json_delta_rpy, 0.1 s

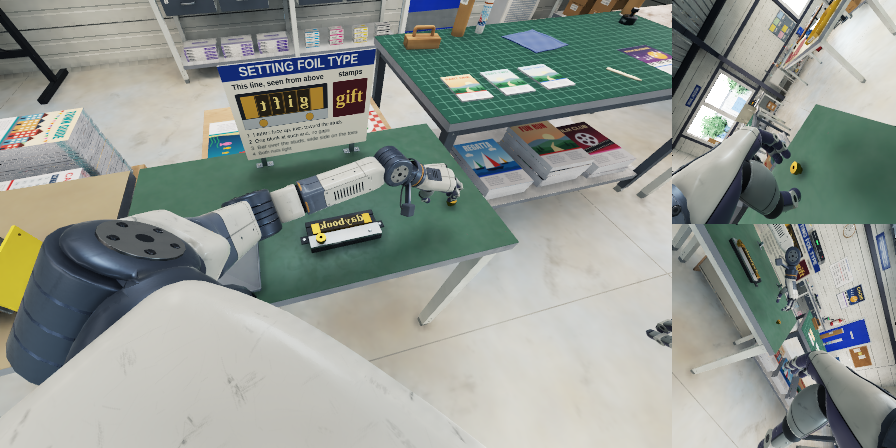R 469 -339 209, 41 -12 -91, 48 87 10, 96, tips 15 -12 123, 21 106 124, 4 106 125, -13 107 122, -28 104 102. L 679 119 90, 41 -7 -91, -55 78 -31, 43, tips 15 -18 124, 24 -76 126, 6 -76 125, -10 -41 66, -21 -39 59. Base. Head 37 54. Camera 108 45 650, 47 36 -81, 60 -80 0

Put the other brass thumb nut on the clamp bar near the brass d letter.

{"left": {"position": {"x": 12.2, "y": -3.7, "z": -2.8}, "rotation": {"roll": -1.1, "pitch": 4.0, "yaw": 5.7}, "grip": 0.44}}
